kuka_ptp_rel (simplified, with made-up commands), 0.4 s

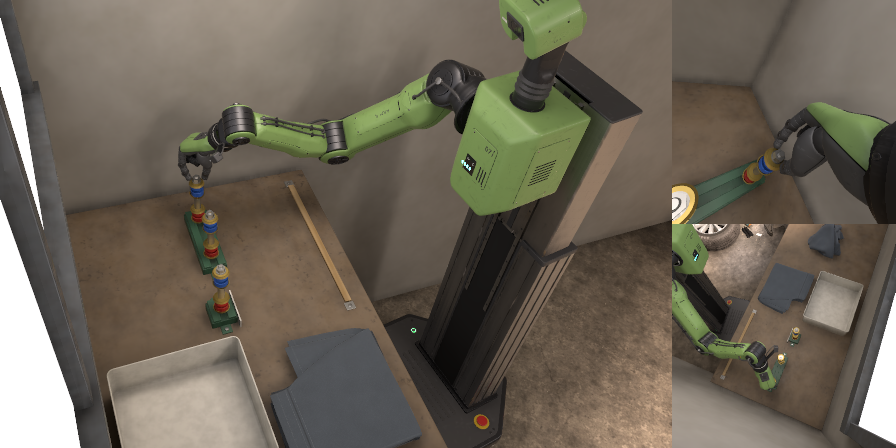R joints 29 31 94 -100 48, 557 -434 981, 1 -1 -100, 53 -85 1, 5, tips 4 32 125, 27 61 126, 7 45 70, -10 42 62. Torso joints 741. Base. Camera 972 683 2109, -41 -55 -73, -86 50 11

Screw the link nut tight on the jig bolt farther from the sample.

PTP_REL {A1 -0.03, A2 0.01, A3 0.07, A4 -0.03, A5 0.02}
GRIP(0.0)
SET_thumb({thumb_x 12.8, thumb_y 8.6, thumb_z -0.7})
SET_index({index_x -6.6, index_y -11.1, index_z -3.4})
